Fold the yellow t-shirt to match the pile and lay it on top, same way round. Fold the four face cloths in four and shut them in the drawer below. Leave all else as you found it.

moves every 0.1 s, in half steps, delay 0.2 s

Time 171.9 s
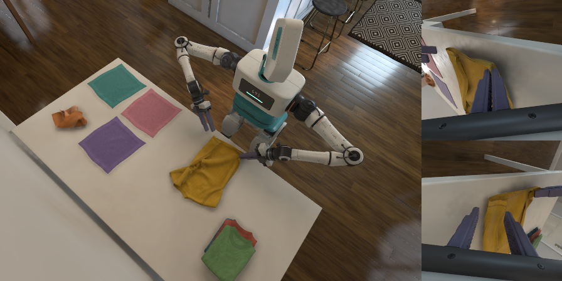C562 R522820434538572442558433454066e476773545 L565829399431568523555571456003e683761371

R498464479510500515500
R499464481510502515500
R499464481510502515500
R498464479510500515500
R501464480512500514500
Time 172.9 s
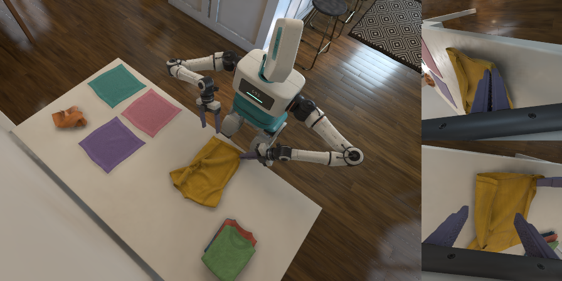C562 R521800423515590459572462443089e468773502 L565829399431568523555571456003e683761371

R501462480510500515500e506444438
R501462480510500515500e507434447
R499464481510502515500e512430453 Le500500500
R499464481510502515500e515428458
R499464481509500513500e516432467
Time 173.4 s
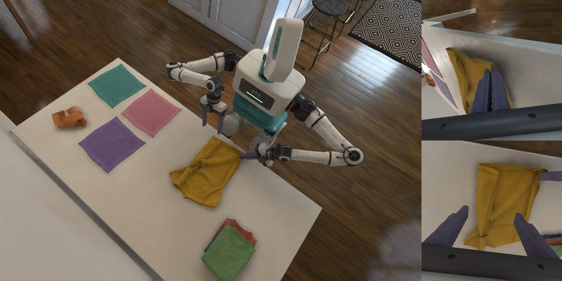C562 R521790418501595468576479439089e470757485 L565829399431568523555571456003e683761371

R499478488e512460482
R498494497501500502500 L500500500
R498500501
hold
R503502501500500500460
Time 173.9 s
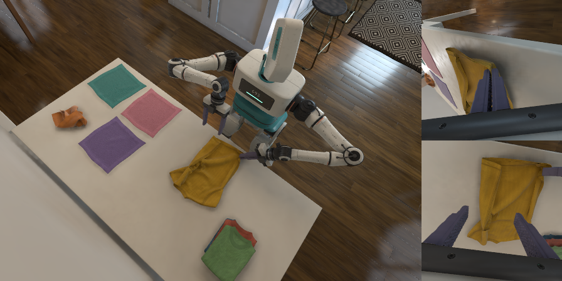C562 R521785416495596473577486438089e473748481 L565829399431568523555571456003e683761371

R508520502504500499460e500494500
R515538504508500497460e499490503
R517544508508498497500
R517544508508498497477
R519546506508500497500
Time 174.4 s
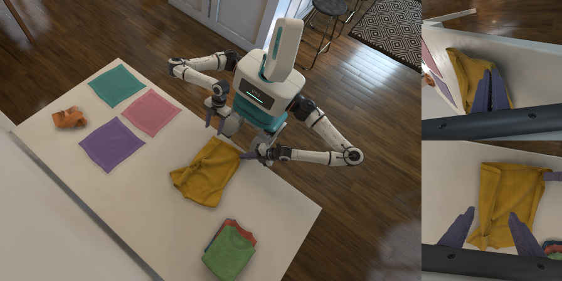C562 R524793417496597478578489438049e473747481 L565829399431568523555571456003e683761371

R519546506508500497500
R517544508509498496500
R517544508509498496500
R519544506507500496500
R517544508508500497500
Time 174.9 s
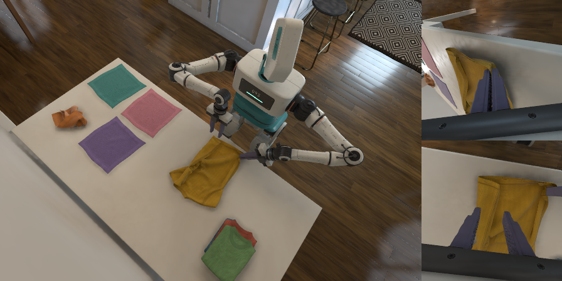C562 R529805419500599486578491438044e474754477 L565829399431568523555571456003e683761371

R516542506508498497500
R515540504508498497500
R511536505
R505532504
R504528502
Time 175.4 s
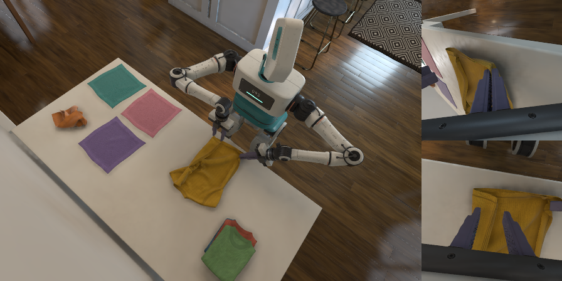C562 R533816420502600492578493438044e475760474 L565829399431568523555571456003e683761371

R503524501
R503524501
R501524502
R501524502
R501526502
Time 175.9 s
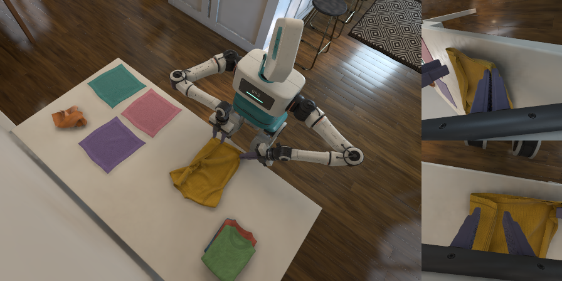C562 R534823420502600491578493438044e475764474 L565829399431568523555571456003e683761371

R504526502
R503524501
R501524502
R501524502
R501514502
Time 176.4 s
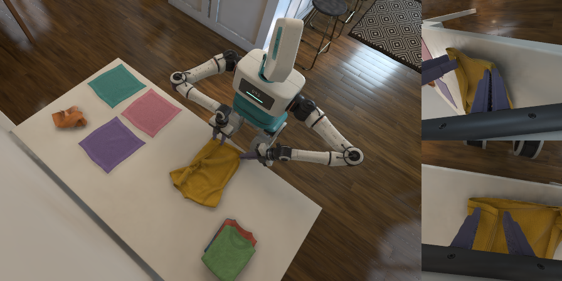C562 R534830421502600492578493438044e475767475 L565829399431568523555571456003e683761371

hold
R500500500
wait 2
R500502500
hold
R500502500
R500502500
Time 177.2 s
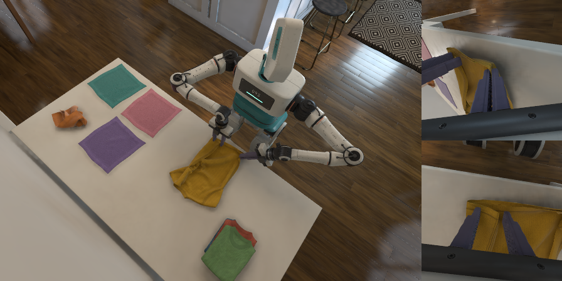C562 R534832421502600491578493438044e475768475 L565829399431568523555571456003e683761371

R500504500
hold
hold
R500502500
hold
R500502500
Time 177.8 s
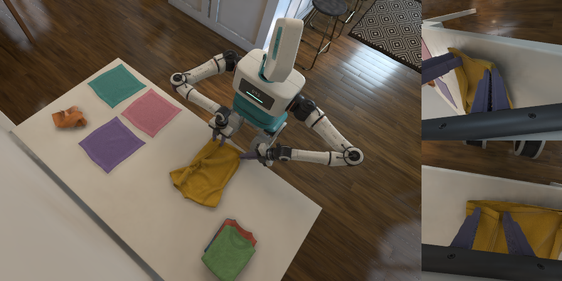C562 R534833421502600491578493438044e475769475 L565829399431568523555571456003e683761371

R500502500
hold
R500502500
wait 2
R500502500500500500495
hold
R497502502500500500490
R495504503
R497504502499500498496
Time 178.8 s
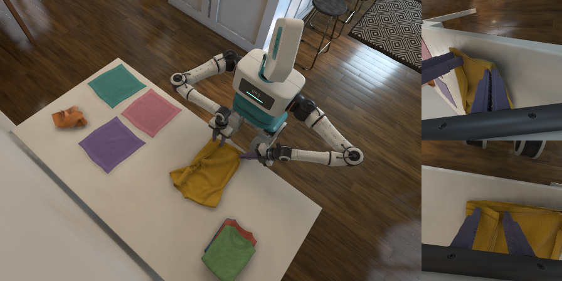C562 R534833421502600492578494438033e475769475 L565829399431568523555571456003e683761371

R498502504
R498502504500500500495
R495504503
R495504503500500500495
R495504503
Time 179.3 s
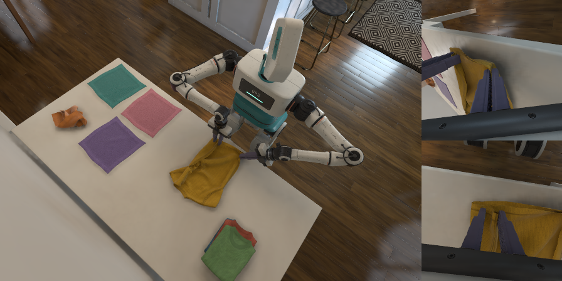C562 R533833422502600491578493438024e475769477 L566829399431568523555571456003e683761371

R495504503500500500495
R495504503
R495504503500500500494
R495504506
R495504506500500500495
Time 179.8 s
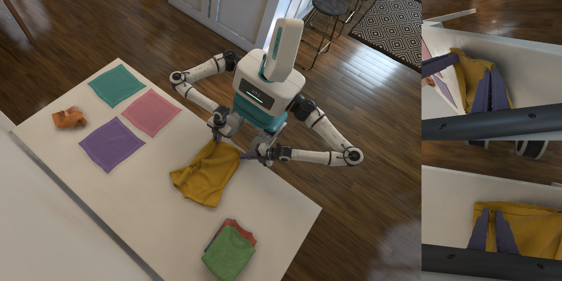C562 R532833423502600491578493438006e474769478 L565829399431568523555571456003e683761371

R493504504
R495504503
hold
hold
hold
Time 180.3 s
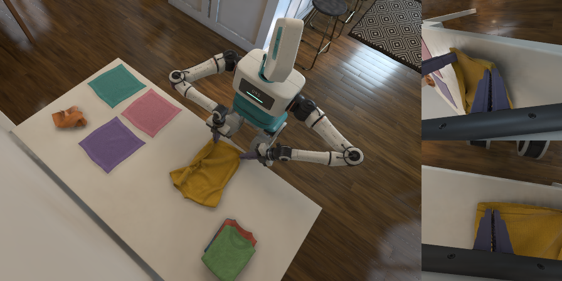C562 R531833424502600491578493438003e473769480 L566829399431568523555571456003e683761371

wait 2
R493492504495502496500 L499494498498500501500
R489482505491502494500 L496486498498498501500
R489476505490500492500 L495482496498498501500
R491474504489500491500 L497484495498498501500
R489474502489502491500 L497486495498498501500
R488476503490502492500 L495484496497498502500
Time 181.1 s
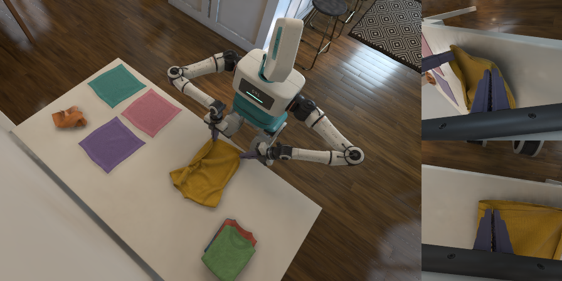C562 R528829425507598484577484438003e470768488 L565826398430568521555571456003e684760371

R488476503490500492500 L494482495497498502500
R487474502490500492500 L494480492498496501500
R481474501488502493500 L490478490498496501500
R480472499487504495500 L489476488497496502500
R479472497485504496500 L490474485495496503500
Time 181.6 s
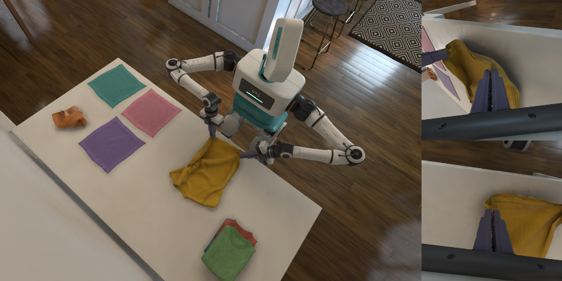C562 R524821426514595472574471440003e467767501 L563820395428567517555570455003e684759372

R478472496485504496500 L488472482498496504500
R476472497485506496500 L486472483498496504500
R476472497485506496500 L486472483497494502500
R478472496485504496500 L488470482495494503500
R478472496485504496500 L487470480495496503500
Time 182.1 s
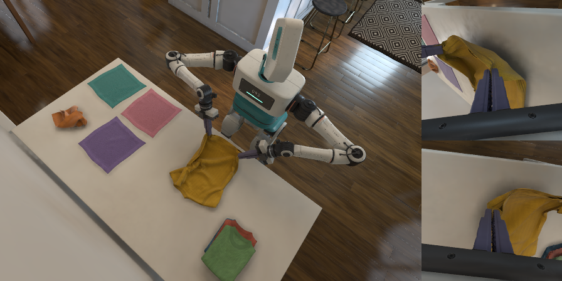C562 R518814425516590460571461441003e467765514 L560813391425566512555571456003e683758371

R476472497482504495500 L487472480497496502500
R476472497482504495500 L488472482497494502500
R476470497485504496500 L486470483496494505500
R477470494485504496500 L486472483495496503500
R477470491485504496500 L487472480497496502500
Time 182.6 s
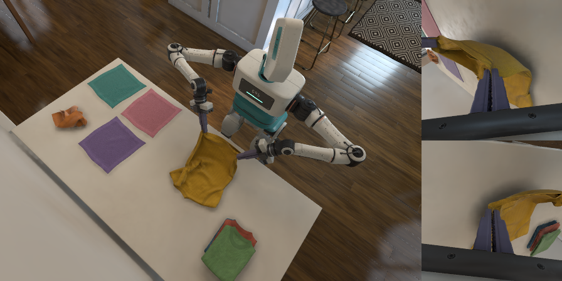C562 R512806424518582446567449445003e468764527 L556805386423563506555571456003e682757370

R476472490485506496500 L484470480497496502500e488484493
R478470486489506498500 L483470478497494502500
R480470485493504500500 L484470477495494503500
R479470480494504502500 L484470477496496505500
R478470479495504503500 L481468476496496505500
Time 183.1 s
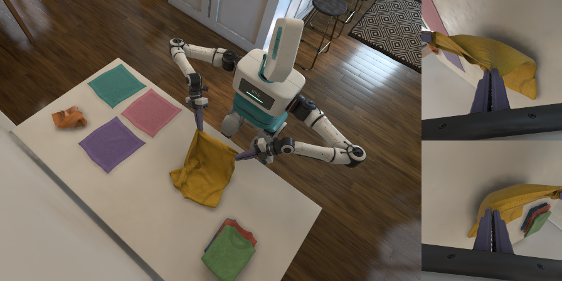C562 R506797421517575436563442448003e470762533 L552797381421562500555570455003e679753368

R480470477495504503500 L480468475497494502500
R479468476494504502500 L480470475497494502500
R479468476494504502500 L480468475495494503500
R479468476494504502500 L481468476495496503500
R479468476492506503500 L481468476495496503500
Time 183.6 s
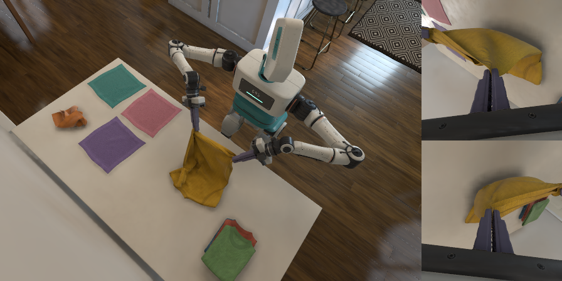C562 R500789414513572432562441449003e468761529 L546788374420559494555571455003e675751366

R481470476492506503500 L481470476497494502500
R480470477494504502500e497488485 L480470475498494504500
R480468477494504502500 L480468475496494505500
R480468475494504502500 L481468476495494503500
R479468476495504503500 L481470476495496503500
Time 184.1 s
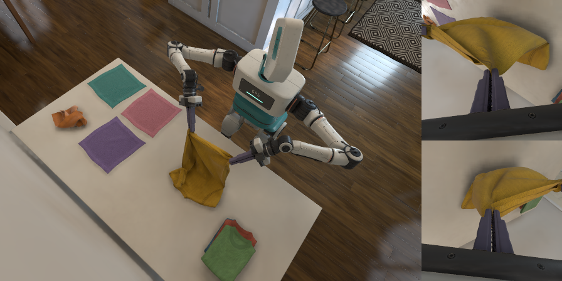C562 R494779407508568427561439450003e467759524 L540779366418556488555571456003e670748364

R480470477495504503500 L480470475495496503500e485482496
R480470477494506502500 L482468474497494502500
R479468476494506502500 L481468476497494502500
R479468476494504502500 L481468476495494503500
R479468476494504502500 L480470475495494503500
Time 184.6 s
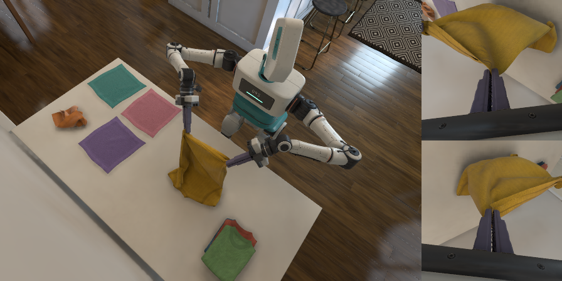C562 R488771400503565424561438450003e467758519 L535770360417553482555571456003e665744362

R480468477492504503500 L480468475496496505500
R480468477492504503500 L482468474496496505500
R481468476494506502500 L483468475495494503500
R479468476495506503500 L481468476497494502500
R479470476495504503500 L481468476497494502500
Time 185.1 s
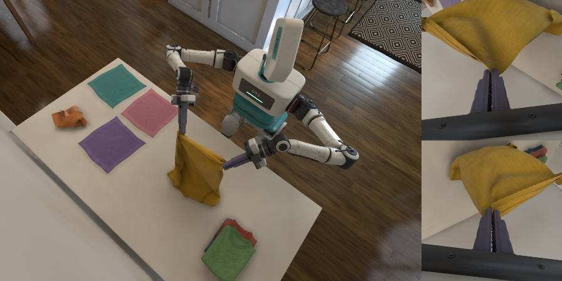C562 R483763394499561421560437451003e466756513 L530762353417550477555571455003e660741361

R480470477494504502500 L480470475495494503500
R481470479494504502500 L481472476495496503500
R488482486 L491482487
R497494495498502501500 L498494497
L500498500
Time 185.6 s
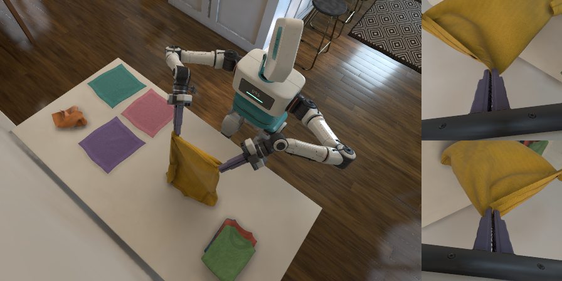C562 R478755389496557418560436452003e466753508 L526755348416547472555571455003e656739360

L500500500500498500500
hold
hold
hold
hold
